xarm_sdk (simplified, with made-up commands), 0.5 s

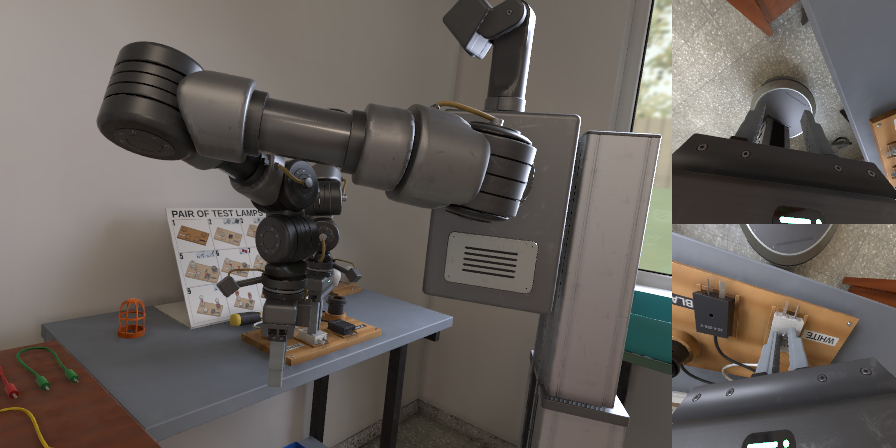R 386 -86 50, 0 0 -100, -8 100 0, 13. L 336 213 83, 0 0 -100, 35 -94 0, 50. Base. Camera 62 834 403, 30 -95 -12, -95 -31 9
right.set_servo_cartesian([385.9, -85.8, 50.0, 179.8, 0.1, -175.2])
right.set_gripper_position(100)
left.set_servo_cartesian([335.9, 212.7, 83.1, 180.0, -0.1, 20.4])
left.set_gripper_position(387)
base.move(0.0, 0.0, 0.0)

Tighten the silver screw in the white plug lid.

right.set_servo_cartesian([386.0, -85.2, 49.8, 179.8, 0.1, -178.3])
right.set_gripper_position(0)
left.set_servo_cartesian([335.8, 212.7, 83.2, 180.0, -0.2, 20.3])
